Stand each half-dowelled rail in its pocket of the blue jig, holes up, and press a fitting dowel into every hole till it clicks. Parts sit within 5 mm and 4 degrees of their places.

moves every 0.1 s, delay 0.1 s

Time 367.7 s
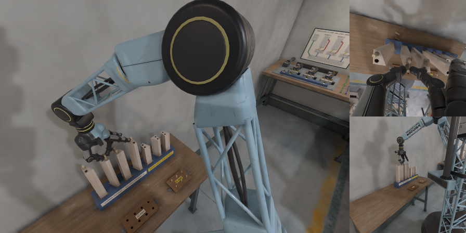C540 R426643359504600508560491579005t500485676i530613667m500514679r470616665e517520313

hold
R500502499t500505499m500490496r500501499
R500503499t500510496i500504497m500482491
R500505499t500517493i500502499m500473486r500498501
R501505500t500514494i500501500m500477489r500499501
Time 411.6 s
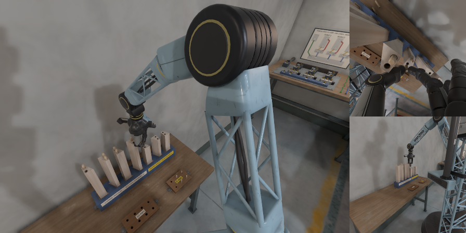C540 R462658392501600507518492598004t500483676i530611668m500510678r470612667e526521321

R501501500
hold
hold
hold
R500502501501499500500
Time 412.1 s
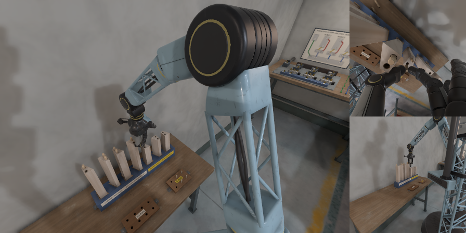C540 R462658392501600508518492598004t500483676i530611668m500510678r470612667e526521321

R499505502
R499506502501500500500
R500505501
R502505500501500500500
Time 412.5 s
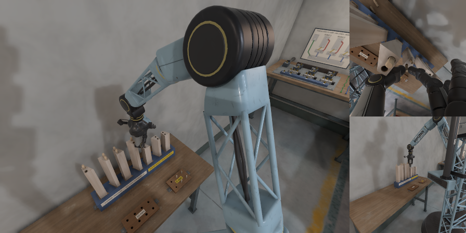C540 R462660393501600509517491598004t500483676i530611668m500510678r470612667e526522322

R503505500
R502504500
R501502500
R500501500
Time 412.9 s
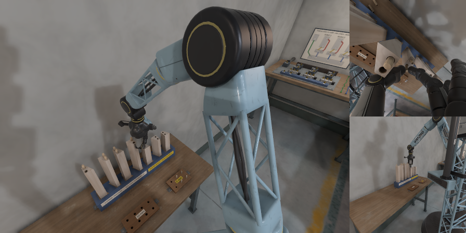C540 R463662393501600509517491598004t500483676i530611668m500510678r470612667e525522322

hold
hold
hold
hold
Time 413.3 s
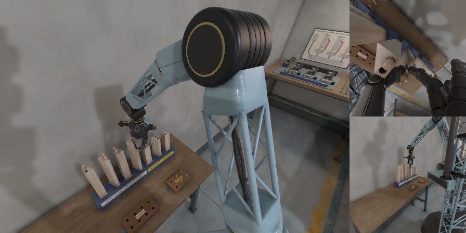C540 R462662393501600509517491598004t500483676i530611668m500510678r470612667e525522322

R500501500t500507497m500488495r500505496
R501502500t500514494i500499501m500479489r500503497
R501504500t500519491i500496502m500471484r500501499
R501504500t500514494m500478489r500501500
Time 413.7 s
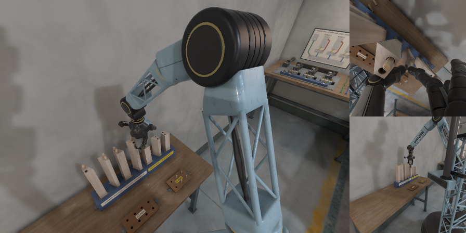C540 R463663393501600509517490598002t500484675i530610668m500509677r470610669e525522323

Rt500504499i500499500m500493498r500502499
R500500500t500499501i500504498m500501501
Rt500498500i500504498
Rt500498500m500501500
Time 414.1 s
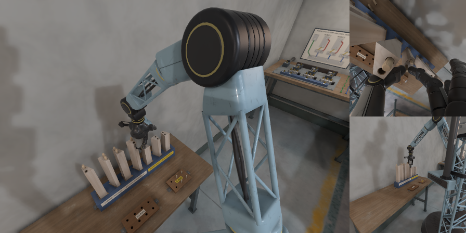C540 R463663393501600509517490598005t500483676i530611668m500511679r470612667e525522323

Rt500498500m500501499
Rt500496500m500503499
Rt500495500m500504499
R500498500t500497500i500502499m500504500r500502499
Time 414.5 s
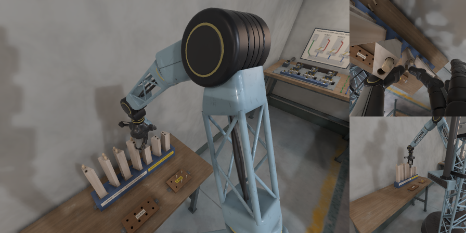C540 R463663393501600509517491598011t500479676i530611668m500513678r470612667e525523323

R500494499499500500500t500499500i500507494m500505500r500507495
R500490499t500503500i500513489m500497500r500512490
R500488500498500500500t500505500
R500489500
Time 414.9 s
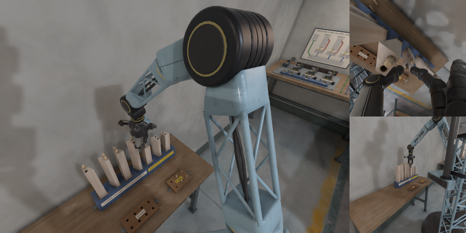C540 R463660393501600508517492598011t500480676i530618663m500514678r470621661e526522322

R500494500t500505500i500507494m500496500
Rt500505500m500496500
Rt500505500m500496500
R500502500t500505500m500496500
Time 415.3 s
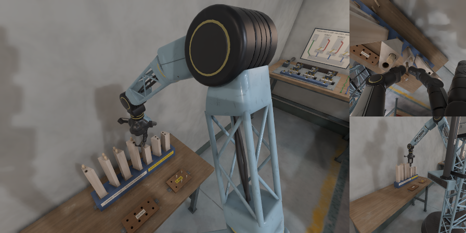C540 R463658393501600507517493598001t500485676i530624658m500509678r470624658e526521321

R500504500t500505500
R500508499t500502500m500499500
R500510499t500506498i500499501m500490496r500499500
R500512499t500505498i500493506m500491497r500494505
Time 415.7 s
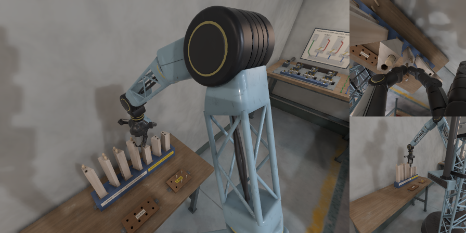C540 R462660393501600507517493598000t500488676i530625657m500509678r470624658e526522322

R500514500i500494505r500495504
R501515500i500496503m500492497r500499500
Rt500504498r500503497
Ri500498501r500505496
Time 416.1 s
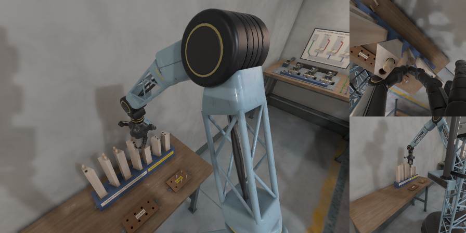C540 R462663393501600508517492598000t500489675i530619662m500509678r470614666e525523324

hold
hold
R501500499
R502493499t500503499m500493498
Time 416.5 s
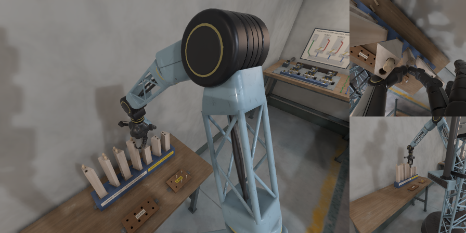C540 R462663393501600507517492598000t500488675i530616663m500508678r470617663e525523323

R506492496500501500500t500501500m500498500r500501500
R512494491500503500500t500499500i500501499m500504500
R525501480500506500500t500494500i500505497m500508500r500503497
R537510471500509500500t500491500i500506495m500510500r500506495
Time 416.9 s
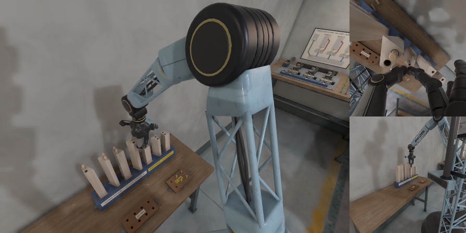C540 R467661389501600507521493597000t500488675i530618662m500510678r470618663e528520318

R545520466501511500500t500491501i500506495m500509501r500506495
R545530468501511500500t500494501
R542541477500510500500i500503498m500503500r500502498
R539549486499508500500
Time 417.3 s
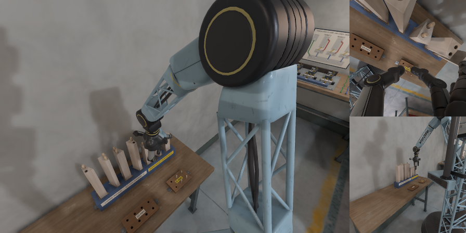C540 R485672377502600508536492593015t500480676i530624657m500518678r470623658e531517313

R536556497499506499500r500501499e495517534
R534559503500505499500e491523542
R531560506500505500500e486527545
R529556506500504500500e484528542
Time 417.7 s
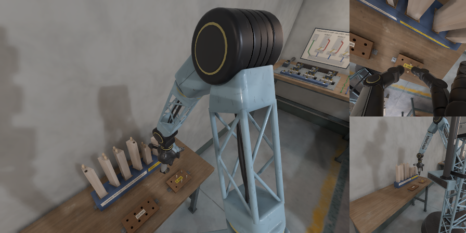C540 R499696377503600507543493590016t500479676i530625657m500519678r470624657e528525328

R522543504
R515528501
R507513500501501500500
R503506500
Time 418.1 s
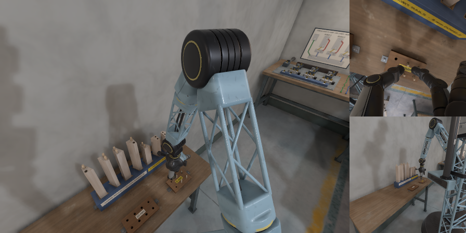C540 R506709378503600506545493589016t500479676i530625657m500519678r470624657e524532338

R502503500
hold
hold
hold
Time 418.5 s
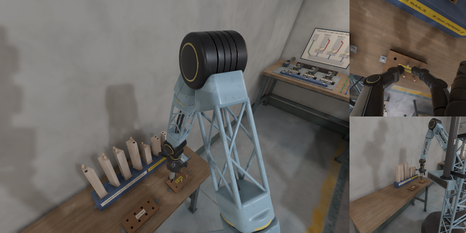C540 R506710378503600507545493589016t500479676i530625657m500519678r470624657e523533339

R503506502
R507512503500499499500
R506516503
R504513502
R502509500
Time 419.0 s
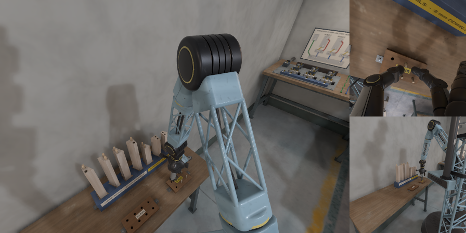C540 R508715379504600507545492589016t500479676i530625657m500519678r470624657e521537343

R501505500
hold
hold
hold
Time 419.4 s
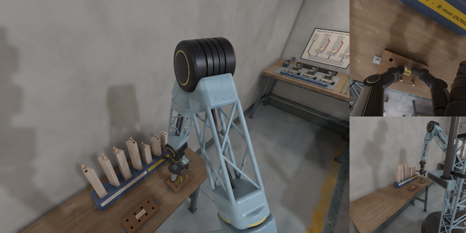C540 R508717379504600507545492589016t500480676i530625657m500519678r470624657e520538343

R495500499t500501500m500498500
R490500498t500502499i500499501m500496499r500499501
Rt500503499i500496503r500494505
R497500499t500503499i500495505m500496499r500493506
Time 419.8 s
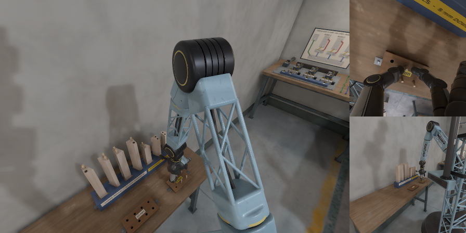C540 R506717378504600507545492589013t500480675i530624658m500517678r470624658e518538343

Rt500500501i500501499m500500501r500502499
R500500500t500503501m500498501
Rt500503501m500497501
Rt500505500i500502498m500495500
